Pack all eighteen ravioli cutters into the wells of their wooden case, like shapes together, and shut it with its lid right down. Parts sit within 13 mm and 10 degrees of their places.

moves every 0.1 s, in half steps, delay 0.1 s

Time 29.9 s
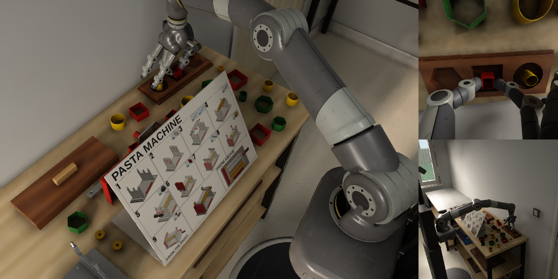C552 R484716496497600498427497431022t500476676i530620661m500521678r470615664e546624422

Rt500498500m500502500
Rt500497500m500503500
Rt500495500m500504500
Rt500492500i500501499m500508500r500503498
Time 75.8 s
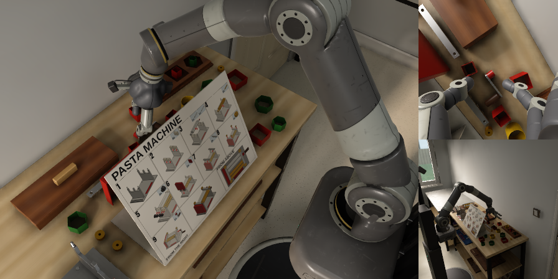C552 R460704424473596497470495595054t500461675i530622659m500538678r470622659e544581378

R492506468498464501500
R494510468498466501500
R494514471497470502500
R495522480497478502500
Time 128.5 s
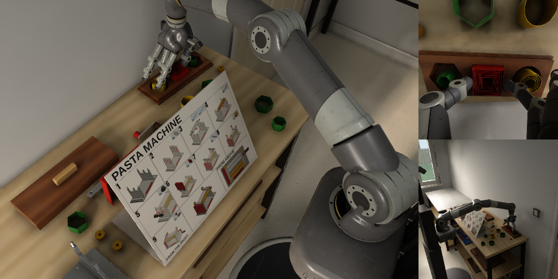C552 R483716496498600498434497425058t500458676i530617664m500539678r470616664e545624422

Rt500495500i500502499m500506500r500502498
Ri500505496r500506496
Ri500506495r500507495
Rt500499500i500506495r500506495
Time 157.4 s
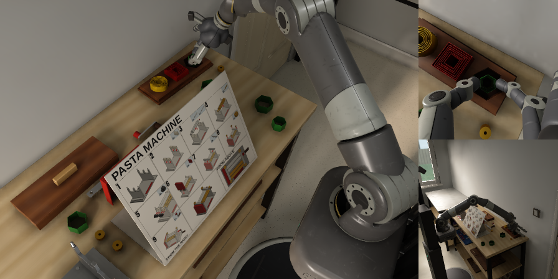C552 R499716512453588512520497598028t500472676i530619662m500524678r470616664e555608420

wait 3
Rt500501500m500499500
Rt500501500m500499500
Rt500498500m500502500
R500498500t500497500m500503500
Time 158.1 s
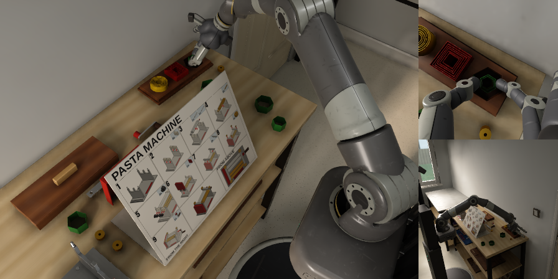C552 R499716512453588512520497598029t500472676i530619662m500525678r470616664e555608420

Rt500495500m500504500
Rt500492500i500501499m500508500r500502498
Rt500492500i500503497m500509500r500505496
Ri500504496r500507495
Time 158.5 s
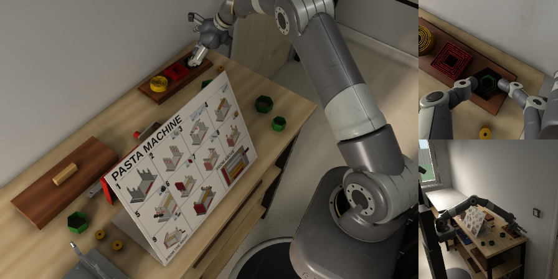C552 R499716512453588512520497598037t500468676i530619662m500529678r470616664e555608420

Ri500504496r500506495
hold
R502492499r500502498
R502478499i500501499r500505496
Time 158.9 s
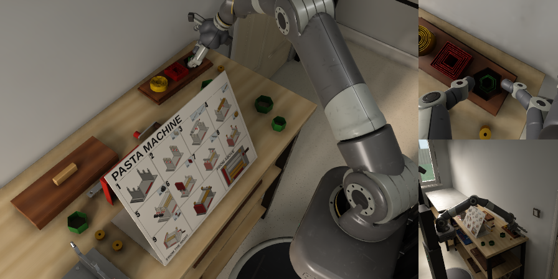C552 R499716512453588512520497598050t500462676i530624658m500536678r470620661e555608420

R502462496
R506452491r500503497
R521456480499502498500
R536468463500502496500
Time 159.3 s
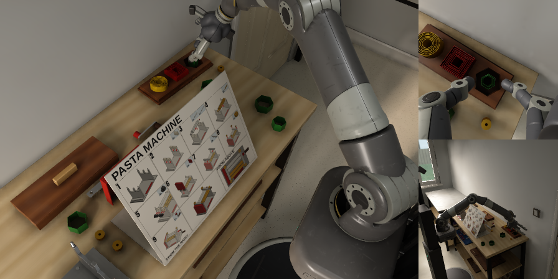C552 R500708510453588513521497598050t500462676i530624657m500536678r470625657e556604417

R551482449499502494500
R564490437499504494500
R572496430499504494500
R576498425496504493500
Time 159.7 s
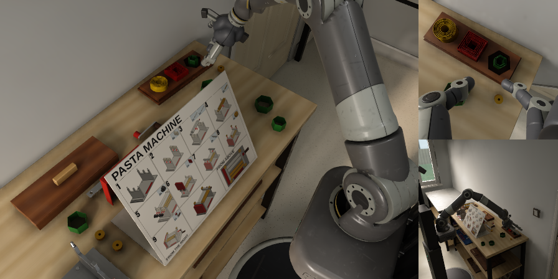C552 R513704498457589514524496597051t500462676i530624657m500536678r470625657e561591409

R576500425496504493500
R575500427497504492500
R575500427497502492500
R574500426496502493500
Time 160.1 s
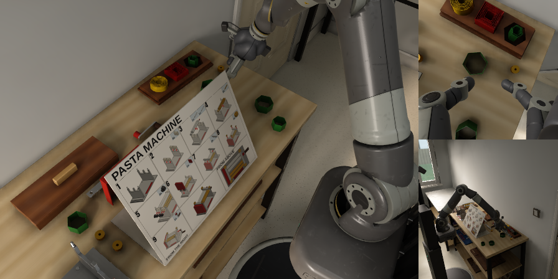C552 R530704482462591515527496596051t500462676i530624657m500536678r470625657e568579398

R575502427496504493500
R577502426496504493500
R577502426496504493500
R575504427496504493500
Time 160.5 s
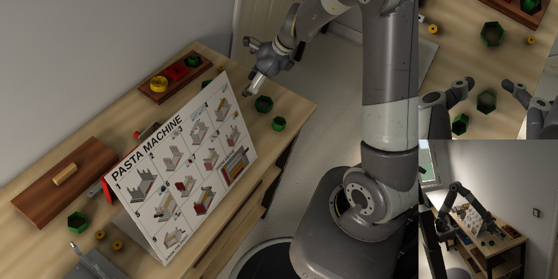C552 R544704467465593514529496596051t500462676i530624657m500536678r470625657e576570387

R573506428496504493500
R573506428497504492500
R566510435496504493500
R553518448496502493500
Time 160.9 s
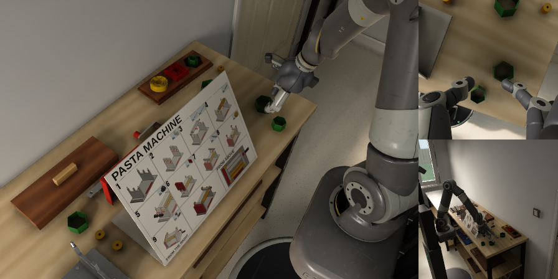C552 R563705449471594514533496594051t500462676i530624657m500536678r470625657e584565377

R537528465497502495500
R522532482
R509526492
R502512499499500498500
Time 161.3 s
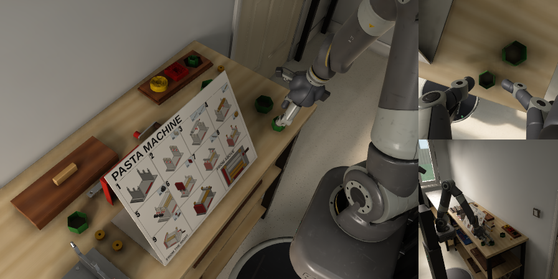C552 R570711442473595513534497594051t500462676i530624657m500536678r470625657e586564375

hold
hold
hold
R500510500
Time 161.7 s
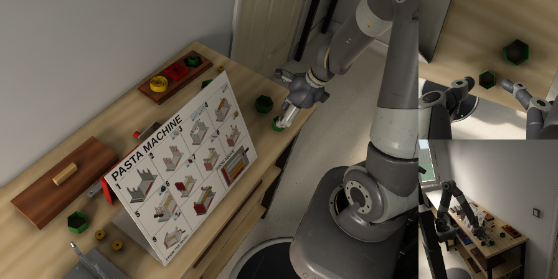C552 R570712442473596513534497594051t500462676i530624657m500536678r470625657e585564377

R500518500500498500500
R500522500
R500524500
R500520500
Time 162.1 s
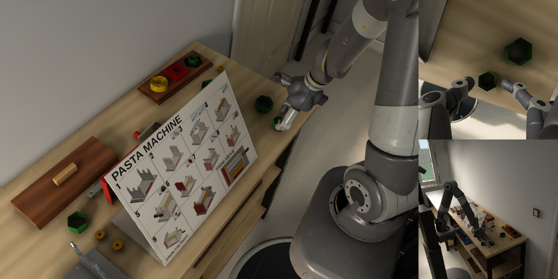C552 R570716442473596512533497594051t500462676i530624657m500536678r470625657e585566380

R500514500
hold
hold
R500500500
hold
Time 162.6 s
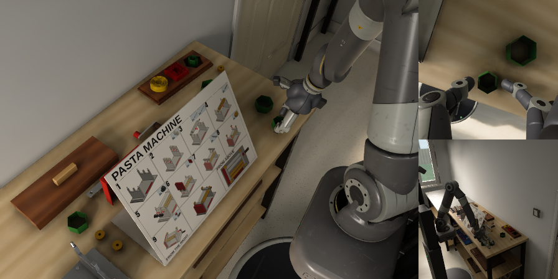C552 R570718442473596513533497594051t500462676i530624657m500536678r470625657e584567383

Rt500505500m500496500
Rt500508500m500493500
Rt500503499i500498502m500497499r500497502
Rt500503500i500501500m500498500r500501500
Rt500505500m500496500
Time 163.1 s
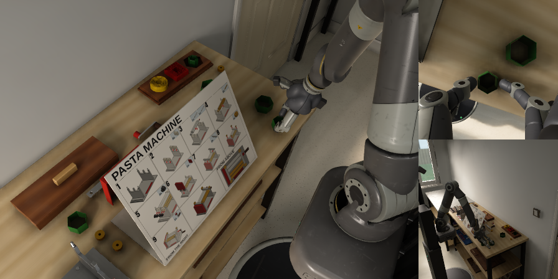C552 R570718442473596513533497594041t500467676i530624657m500531678r470624657e584567383

Rt500505500
Rt500505500
Rt500501500m500499500
R500498500t500501499i500497502m500497499r500496503
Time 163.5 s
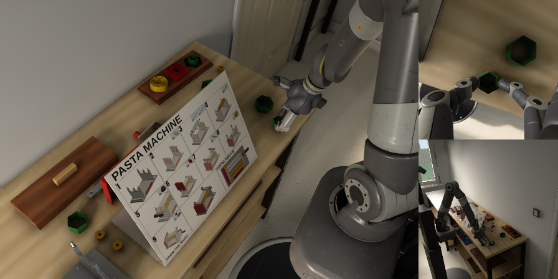C552 R570718442473596513533497594035t500470676i530625656m500529678r470625657e584567383

R500486500t500502499i500496503m500496499r500494505
R500470500i500495504
R498452501i500495505r500496503
R495444503r500496503
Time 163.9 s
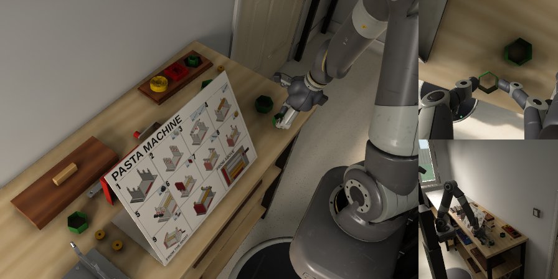C552 R570714442473596513533497594035t500470676i530621660m500529678r470620661e585566380

R485450514i500495504r500497503
R474464526499498498500i500499501r500498502
R456476544
R442486558500496500500i500500499
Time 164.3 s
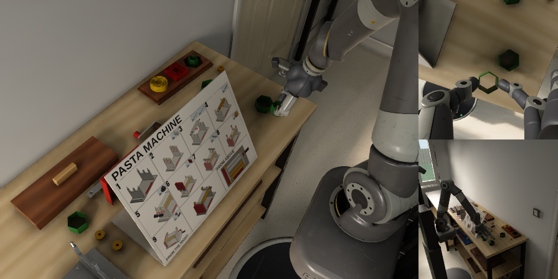C552 R565704446474596513533496595035t500470676i530617663m500529678r470617664e586563372

R432492566i500501499
R429494568500496500500
R430494569501496502500i500499501
R430494569501496502500
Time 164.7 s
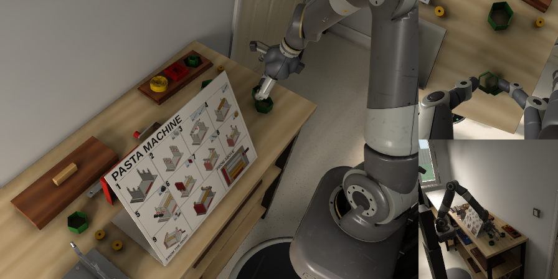C552 R550702461474596511529497596035t500470676i530619662m500529678r470616664e578567380

R428494570501496502500
R428496570501496502500
R428496570503496501500
R430496569503496501500
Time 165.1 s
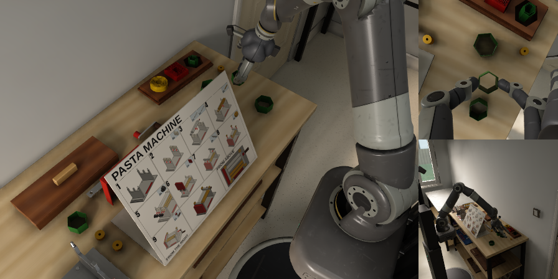C552 R534701477473596510527497596035t500470676i530616664m500529678r470616664e568574391

R430496569501496502500
R428498570501496502500
R428498570503496501500
R429498568
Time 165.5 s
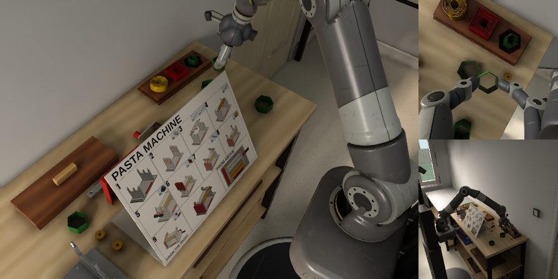C552 R518700493473596509523498597035t500470676i530616664m500529678r470616664e559585401

R431500567501498502500
R435504566501496502500
R447512554
R460518539504498502500
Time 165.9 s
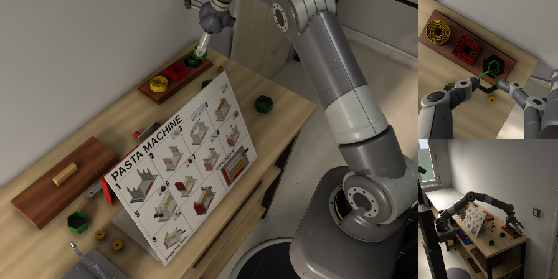C552 R503701507473596508521498598035t500470676i530616664m500529678r470616664e552600411

R477524524
R490526514
R496518505501500502500
hold
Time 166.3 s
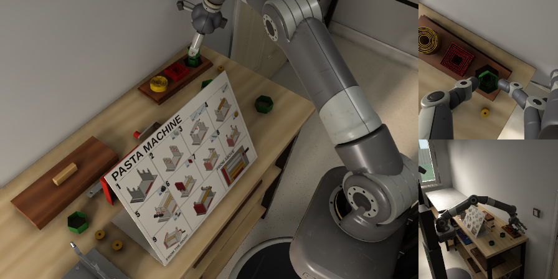C552 R499706512472596509520497598035t500470676i530616664m500529678r470616664e549609417

hold
hold
R503504501
R502508499500502500500
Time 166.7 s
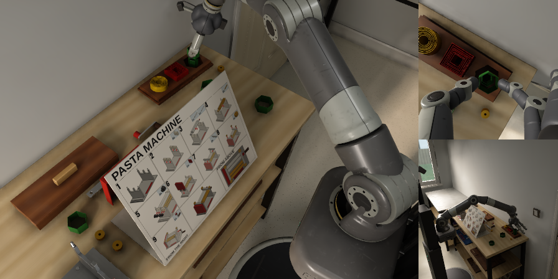C552 R499706512472596509520497598035t500470676i530616664m500529678r470616664e549610417

R502510499
R500510500
R500512500
R500516500
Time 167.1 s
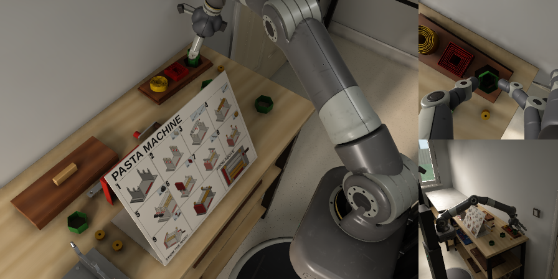C552 R499709512472596509521497598035t500470676i530616664m500529678r470616664e549610417

R502520499
R500522500500498500500
R500520500
R500520500
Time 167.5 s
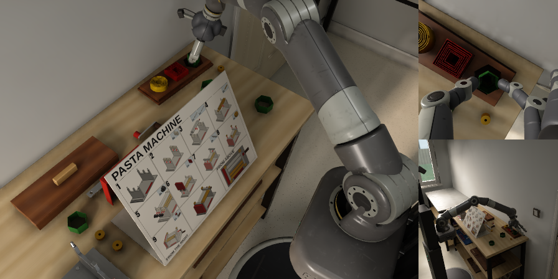C552 R499713512472596509520497598035t500470676i530616664m500529678r470616664e549612418

R500514500
R500510500e493506497
hold
hold
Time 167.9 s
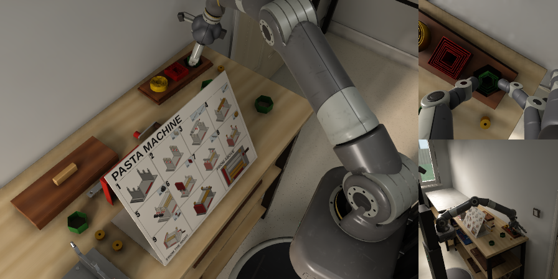C552 R499716512472596509520497598035t500470676i530616664m500529678r470616664e548614419

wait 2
Rt500502500m500497500
Rt500501500m500499500
R500498500t500499500m500501500
Rt500498500m500502500
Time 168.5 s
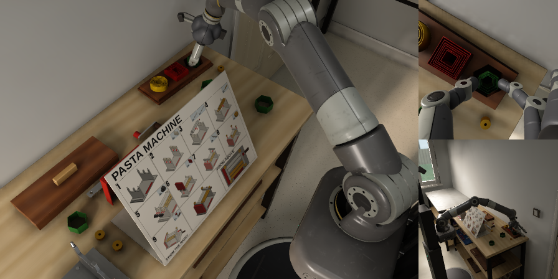C552 R499716512472596509520497598035t500470676i530616664m500529678r470616664e548614418

Rt500496500m500504500
Rt500495500m500505500
Rt500490500i500504497m500509500r500504497
Ri500506495r500506495
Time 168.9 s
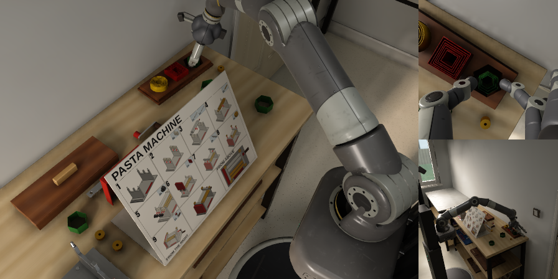C552 R499716512472596509520497598044t500466676i530616664m500533678r470616664e548614418

Ri500507494r500507494
Rr500505495
R500498500i500504497r500504497
R500484500
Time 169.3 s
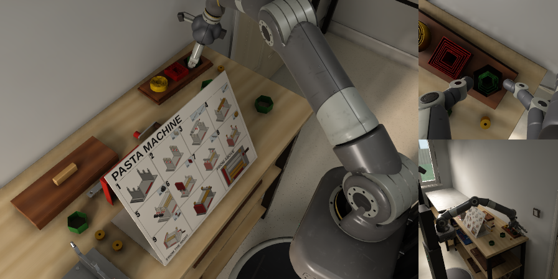C552 R499716512472596509520497598057t500459676i530623659m500539678r470623658e548614418

R501468497
R500458488500498500500
R497458476500494500500i500502498
R490466454500486500500
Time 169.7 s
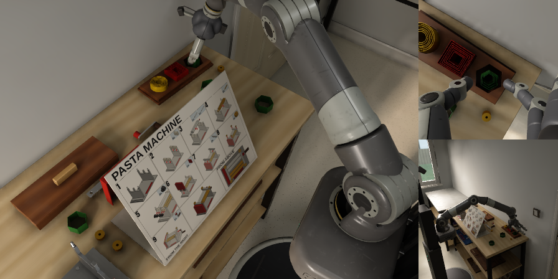C552 R499709510472595509519497598057t500459676i530623659m500539678r470625657e548610417

R486476431500478500500
R482486415502472499500
R478492408500468500500
R470496410499466498500
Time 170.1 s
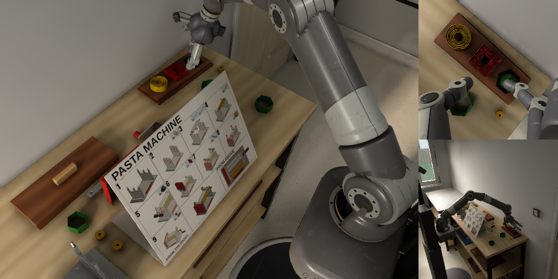C552 R495704494470595505501495600057t500459676i530623659m500540678r470625657e549599408

R469498420499464498500
R468498426497462499500
R469498432497464499500
R467500436497464499500
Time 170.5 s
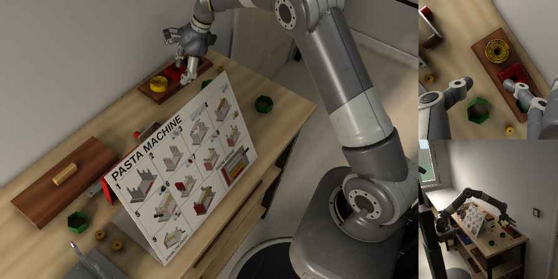C552 R488704476470595496473495596057t500459676i530623659m500540678r470625657e550592402

R466500438499464498500
R465500440500464500500
R466500441498464501500
R465500444497464499500
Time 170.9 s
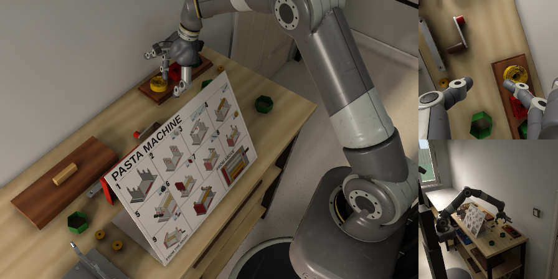C552 R481704462473595488447495585057t500459676i530623659m500540678r470625657e549590399

R463500445499464498500
R462500443500464500500
R464500442500464500500
R464500447499466498500
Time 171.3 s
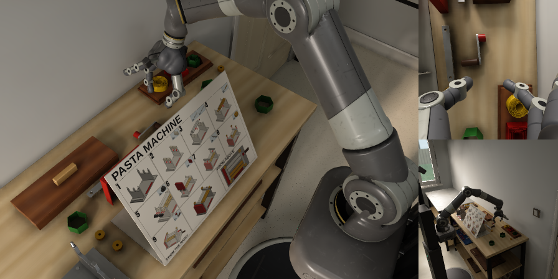C552 R473704449477595481426496567057t500459676i530623659m500540678r470625657e546591397

R464500447499466498500
R463500445500464500500
R464500447500464500500
R464500447500464500500
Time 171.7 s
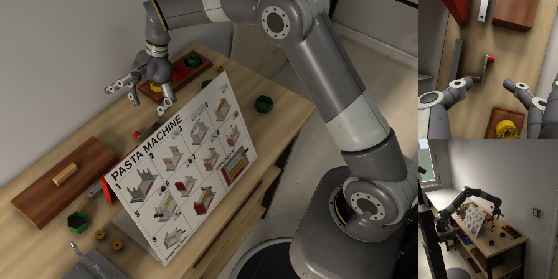C552 R465704437484596476410496544057t500459676i530623659m500540678r470625657e542592395

R464502447500464500500
R463500445499464498500
R463500445499464498500
R464500447498466501500
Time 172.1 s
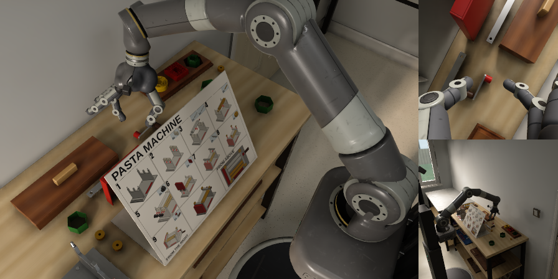C552 R457704425492596472401497517057t500459676i530623659m500540678r470625657e537595393

R464500447500466500500
R464500447500464500500
R463502445500464500500
R465502444500464500500
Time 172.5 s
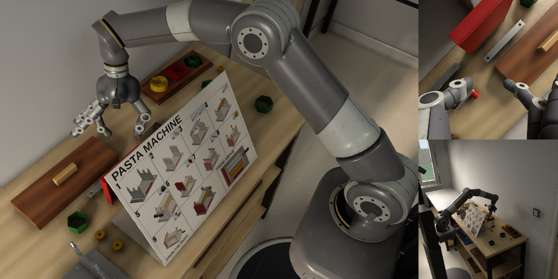C552 R449704413500596471401497489057t500459676i530623659m500540678r470625657e531600391

R467500443500464500500
R465500444500464500500
R466500446500464500500
R468502445500464500500
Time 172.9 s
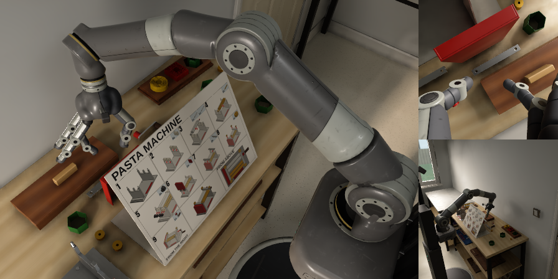C552 R442704400508596472408497461057t500459676i530623659m500540678r470625657e524605386

R469502442500466500500
R469500439500466500500
R471502438500464500500
R474502439500464500500
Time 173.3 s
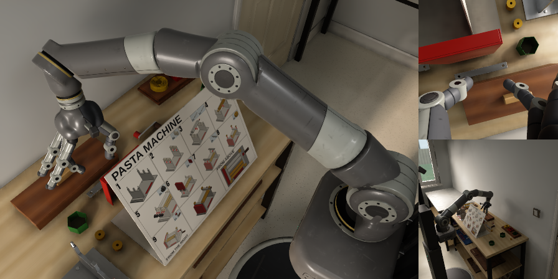C552 R435704387516596475422497438057t500459676i530623659m500540678r470625657e517611380

R475502438500464500500
R478502434500464500500
R478504431500464500500
R483506428500466500500
